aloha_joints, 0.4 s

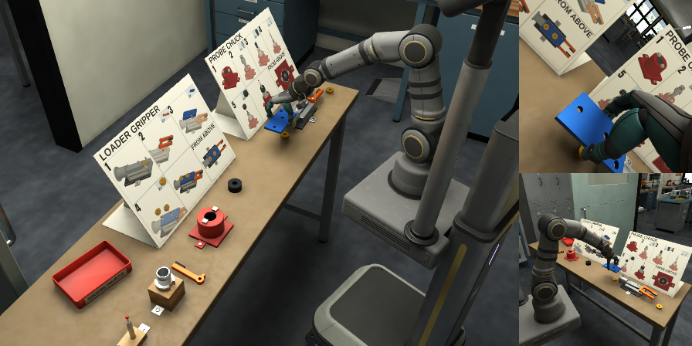R joints 8 10 21 118 -2 16 -4, 495 110 95, 0 -1 -100, 96 28 0, 53, tips 13 3 105, 18 68 105, 4 69 105. Torso joints 523. Base. Camera -369 1093 1048, 52 -53 -67, -72 -70 1
[0.139, 0.176, 0.359, 2.060, -0.036, 0.275, -0.064, 0.66, 0.013, 0.003, 0.105, 0.018, 0.068, 0.105, 0.004, 0.069, 0.105, 0.523, 0.000, 0.000, 0.000]

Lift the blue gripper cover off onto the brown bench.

[-0.339, 0.278, 0.044, 2.101, -0.502, 0.139, 0.566, 0.47, 0.014, 0.021, 0.104, 0.018, 0.056, 0.103, 0.004, 0.064, 0.104, 0.523, 0.000, 0.000, 0.000]
